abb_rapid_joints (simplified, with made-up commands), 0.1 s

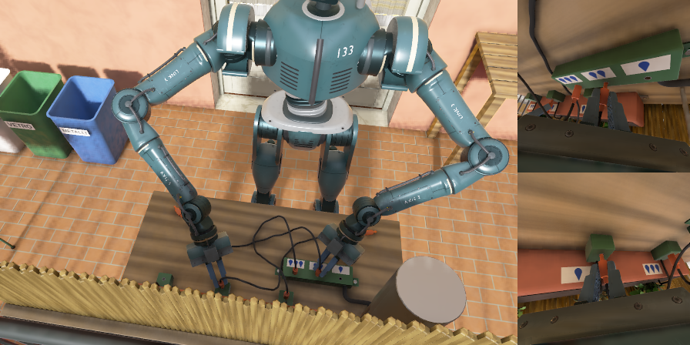R joints 74 48 -111 92 35 -21 55, 562 -189 62, 60 35 -72, -49 87 2, 13. L joints 66 41 -102 103 29 -35 53, 493 77 60, 51 -43 -74, 64 77 0, 13. Torso joints 486. Base. Camera 880 -37 1043, -57 -8 -82, -14 99 0
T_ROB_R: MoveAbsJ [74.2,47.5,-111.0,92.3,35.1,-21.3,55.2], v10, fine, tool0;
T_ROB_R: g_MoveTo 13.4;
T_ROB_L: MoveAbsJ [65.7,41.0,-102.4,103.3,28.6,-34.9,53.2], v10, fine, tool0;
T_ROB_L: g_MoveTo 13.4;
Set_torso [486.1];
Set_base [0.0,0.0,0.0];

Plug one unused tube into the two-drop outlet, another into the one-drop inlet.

T_ROB_R: MoveAbsJ [73.0,47.1,-110.5,91.2,34.3,-20.8,55.5], v50, fine, tool0;
T_ROB_R: g_MoveTo 0.4;
T_ROB_L: MoveAbsJ [64.8,40.7,-102.3,102.5,27.8,-34.4,53.3], v40, fine, tool0;
T_ROB_L: g_MoveTo 0.0;
Set_base [0.2,0.0,0.0];
